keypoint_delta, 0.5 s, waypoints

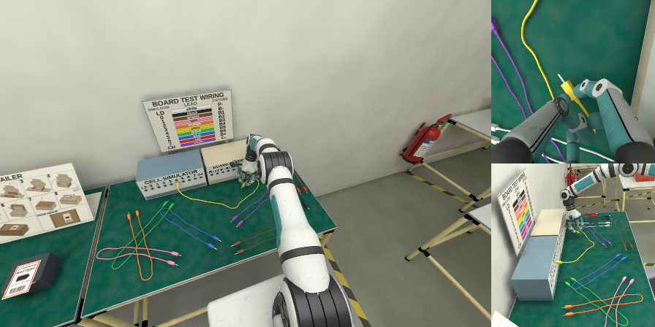R -4 832 729, -20 93 -30, 53 36 77, 39, tips 0 28 100, 11 -1 143, 16 22 109, -16 22 108, -12 -2 143. Base. Camera 1731, 0 68 73, 100 0 0

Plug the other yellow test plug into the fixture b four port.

R510445473451499559494499501t500500500i488501493m500500500r501500500l512502493 B500500500
